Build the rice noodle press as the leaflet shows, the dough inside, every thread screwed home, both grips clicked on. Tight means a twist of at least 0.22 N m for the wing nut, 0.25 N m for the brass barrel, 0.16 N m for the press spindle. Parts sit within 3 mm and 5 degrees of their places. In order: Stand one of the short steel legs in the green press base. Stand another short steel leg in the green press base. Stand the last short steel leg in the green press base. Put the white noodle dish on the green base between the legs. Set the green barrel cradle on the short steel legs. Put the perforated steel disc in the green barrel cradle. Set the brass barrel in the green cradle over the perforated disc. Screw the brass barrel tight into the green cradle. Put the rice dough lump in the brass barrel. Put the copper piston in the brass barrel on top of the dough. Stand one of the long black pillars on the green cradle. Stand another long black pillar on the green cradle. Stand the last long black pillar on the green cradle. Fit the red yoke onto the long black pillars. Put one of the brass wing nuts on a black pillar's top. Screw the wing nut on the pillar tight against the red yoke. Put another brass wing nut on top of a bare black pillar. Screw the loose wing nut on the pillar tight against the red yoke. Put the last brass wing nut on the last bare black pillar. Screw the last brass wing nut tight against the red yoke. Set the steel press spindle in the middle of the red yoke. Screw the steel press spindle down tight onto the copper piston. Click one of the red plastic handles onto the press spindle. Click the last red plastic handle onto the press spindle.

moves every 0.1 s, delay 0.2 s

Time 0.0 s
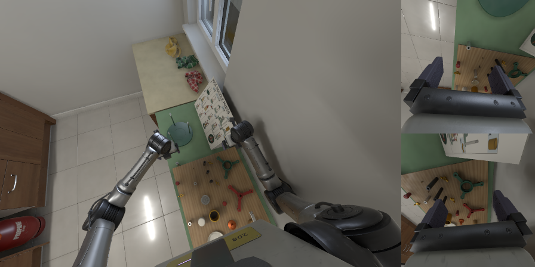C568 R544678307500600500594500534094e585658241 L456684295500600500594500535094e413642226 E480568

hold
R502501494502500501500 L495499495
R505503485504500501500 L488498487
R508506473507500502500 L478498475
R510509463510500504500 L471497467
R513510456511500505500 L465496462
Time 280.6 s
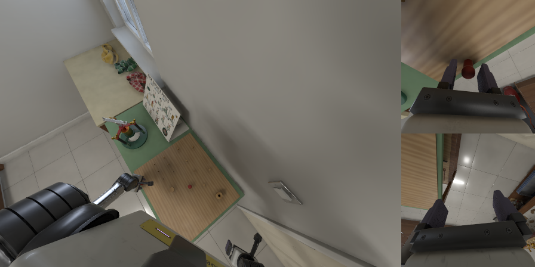C568 R547692184500600500589500455094e531621107 L407734257500600500478500403044e379632203 E527568

hold
L500500500501500500468
hold
hold
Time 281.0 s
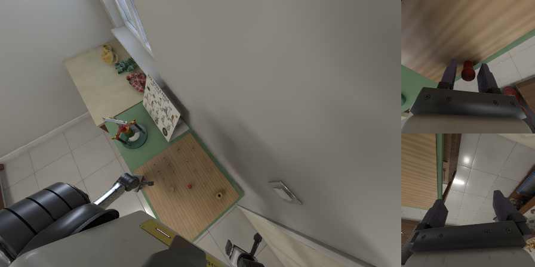C568 R547692184500600500589500455094e531621107 L407734257500600500478500403044e380633203 E527568

hold
hold
hold
hold
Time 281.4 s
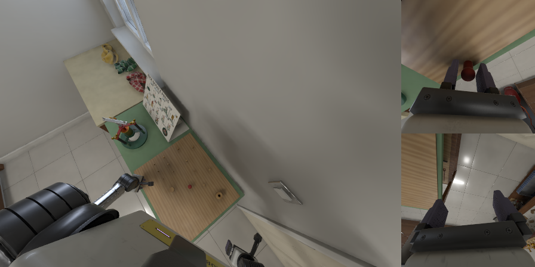C568 R547692184500600500589500455094e531621107 L407734257500600501478500403033e380633203 E527568

hold
hold
hold
L499490502
L498479506
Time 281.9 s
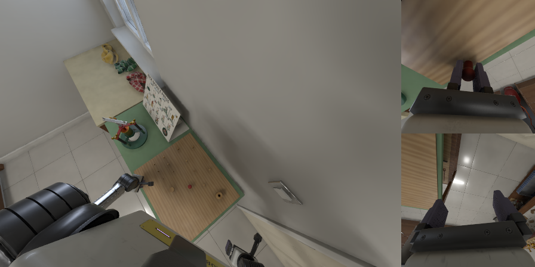C568 R547692184500600500589500455094e531621107 L407734257500600501478500403024e380633203 E527568

L492469514
L487465523
L484464531e478485517
L482465535e479486520
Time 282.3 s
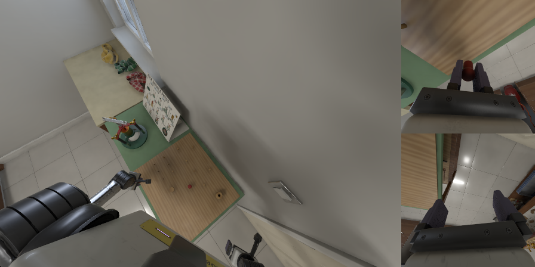C568 R547692183500600500589500455094e531621108 L404724261500600501478501403024e376629203 E527568

L482466536e480486523
L481466536e481485525
L481466537e482484525
L481466536e483484525
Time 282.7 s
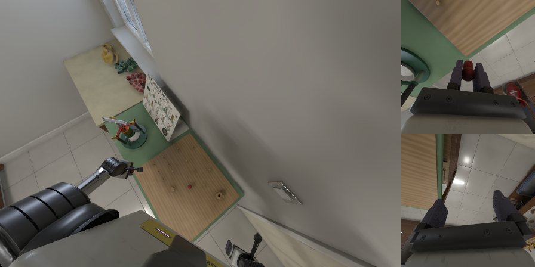C568 R547692184500600500589500455094e531621107 L397709276500600501478500403024e366622211 E527568

L482466536e484484525
L482467536e486485525
L481467537e488485526
L480468538499500500500e490486527
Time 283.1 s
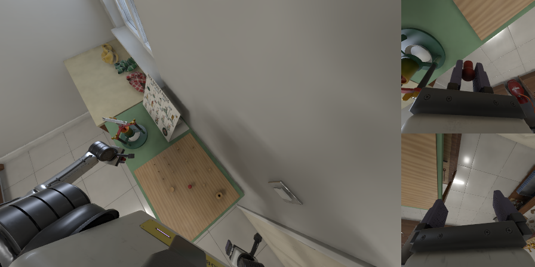C568 R547692184500600500589500455094e531621107 L389694291500600501477500403024e359615222 E527568

L480470539
L480471540
L480472540
L479474540
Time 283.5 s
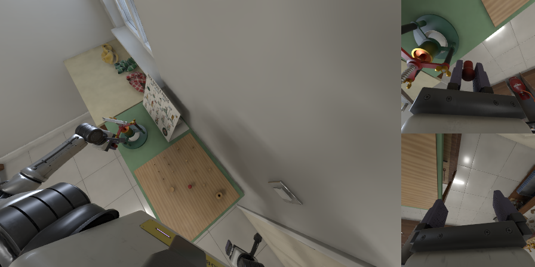C568 R547692184500600500589500455094e531621107 L380681308500600500477500403024e354609233 E527568

L479474541
L479474541
L480477540
L481481537
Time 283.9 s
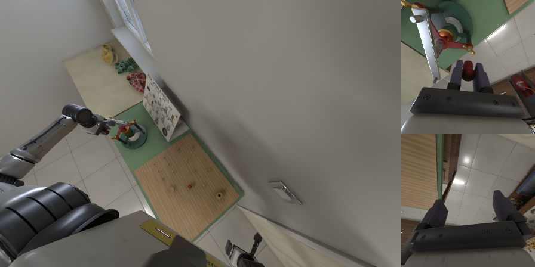C568 R547692184500600500589500455094e531621107 L371669325500600500477500403024e352603247 E527568

L483485532
L487490526
L491494518
L494496511
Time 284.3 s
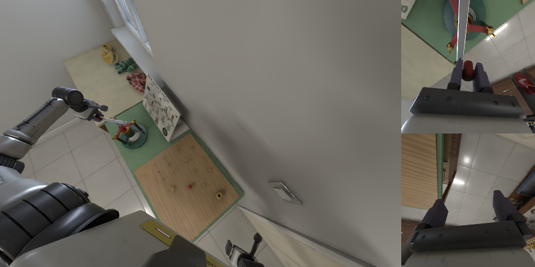C568 R547692184500600500589500455094e531621107 L363662340500600499477499403024e353598260 E527568

hold
hold
hold
hold
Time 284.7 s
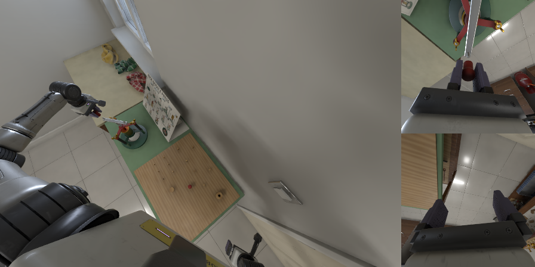C568 R547692184500600500589500455094e531621107 L361660344500600500477500403024e353596265 E527568

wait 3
L500508501500500499500
L501515501
L501516500
L500513500
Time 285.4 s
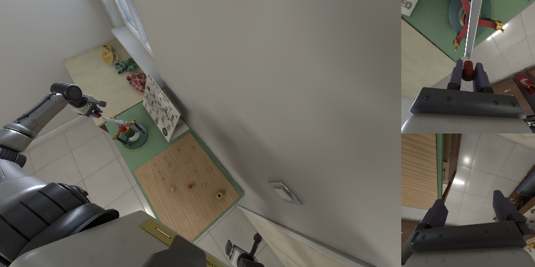C568 R547692184500600500589500455094e531621107 L361663344501600500477500403024e354596265 E527568

L500511500
L500509500
L500509500
L500510500
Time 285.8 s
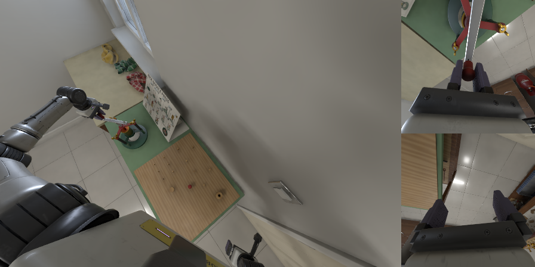C568 R547692184500600500589500455094e531621107 L361668344501600499477500403024e355598266 E527568

L500508500
L500506500
L500506501
L501508501
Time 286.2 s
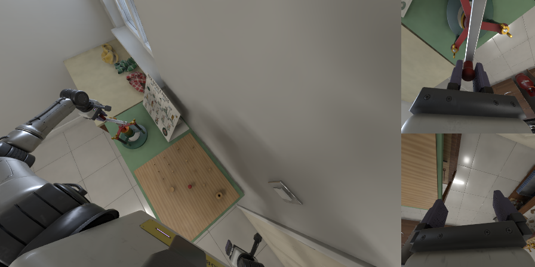C568 R547692184500600500589500455094e531621107 L361671344501600500477500403024e356600267 E527568

L501510501
L501511501
L501511501
hold
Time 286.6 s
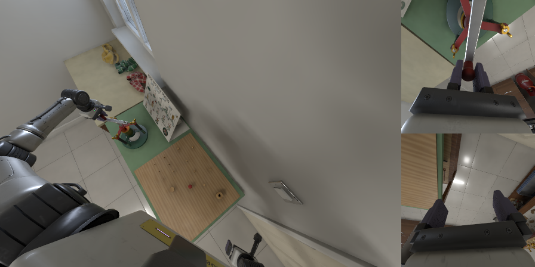C568 R547693184500600500589500455094e531621108 L362672344501600499477499403024e356600267 E527568

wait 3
L501507500
L501504500
L501500500
L501498501
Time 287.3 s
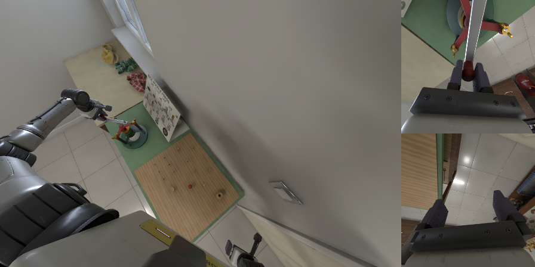C568 R547693184500600500589500455094e531621108 L361672344500600499477499403024e356600267 E527568

L501497502
hold
hold
hold
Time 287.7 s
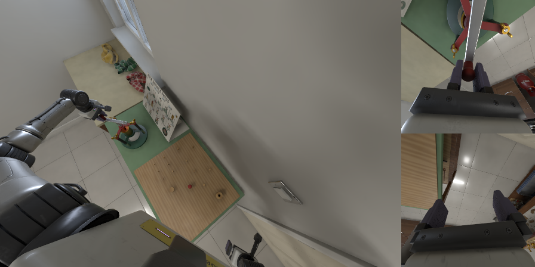C568 R547692183500600500589500455094e531621108 L361672344500600500477500403024e356600267 E527568

hold
L500500501500500500500
hold
hold
hold
L500500500
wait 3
L500500500500500500500
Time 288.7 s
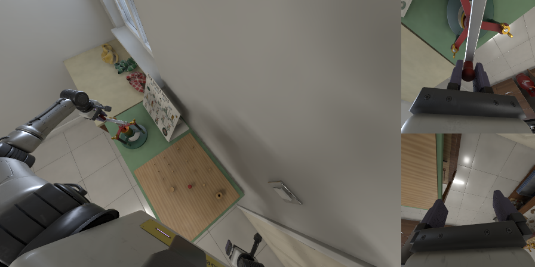C568 R547692184500600500589500455094e531621107 L361672344501600501477501403024e356600266 E527568

hold
hold
hold
L500500500500500500520
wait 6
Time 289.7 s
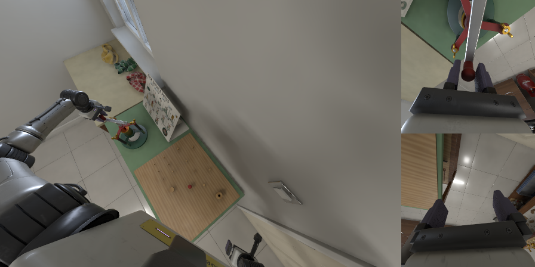C568 R547692184500600500589500455094e531621107 L361672344501600501477501403036e355600266 E527568

hold
L501488501499500500500
L503475501
L511470494
